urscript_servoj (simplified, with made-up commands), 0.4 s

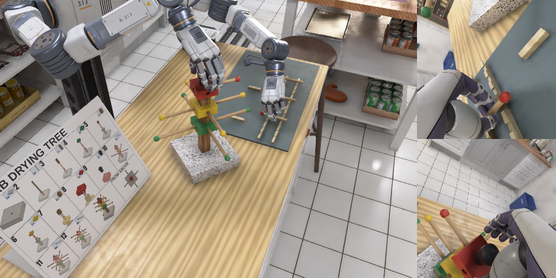R joints 96 14 -68 72 57 -93 52, 674 -35 315, 0 0 -100, 100 -1 0, 74, tips 15 3 124, 21 92 126, 4 91 126, -13 91 122, -27 90 109. L joints 70 36 -71 57 96 -52 -67, 732 248 35, 31 11 -94, -34 94 0, 4, tips 15 -38 124, 23 -57 125, 7 -57 125, -10 -40 61, -21 -39 55. Torso joints 697. Base. Camera 1229 -622 882, -48 52 -70, 73 68 1
right: servoj([1.6733, 0.2418, -1.1813, 1.2559, 0.9939, -1.6223, 0.9011])
right: rq_move(59)
right: set_thumb([0.015, 0.003, 0.124])
right: set_index([0.021, 0.092, 0.126])
right: set_middle([0.004, 0.091, 0.126])
right: set_ring([-0.013, 0.091, 0.122])
right: set_little([-0.027, 0.090, 0.109])
left: servoj([1.2235, 0.6347, -1.2371, 0.9935, 1.6751, -0.9073, -1.1647])
left: rq_move(245)
left: set_thumb([0.015, -0.038, 0.124])
left: set_index([0.023, -0.057, 0.125])
left: set_middle([0.007, -0.057, 0.125])
left: set_ring([-0.010, -0.040, 0.061])
left: set_little([-0.021, -0.039, 0.055])
set_torso([0.697])
set_base([0.000, 0.000, 0.0000])

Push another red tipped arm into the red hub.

right: servoj([1.6353, 0.3066, -1.1088, 1.2408, 1.1936, -1.4605, 0.4052])
right: set_thumb([0.015, 0.002, 0.124])
right: set_little([-0.028, 0.092, 0.109])
left: servoj([1.2693, 0.6692, -1.2154, 1.1080, 1.6884, -0.9802, -1.1172])
left: rq_move(255)
left: set_thumb([0.017, -0.054, 0.118])
left: set_index([0.022, -0.048, 0.122])
left: set_middle([0.006, -0.049, 0.121])
left: set_ring([-0.009, -0.041, 0.058])
left: set_little([-0.021, -0.041, 0.052])
set_torso([0.696])
set_base([0.000, 0.000, -0.0001])
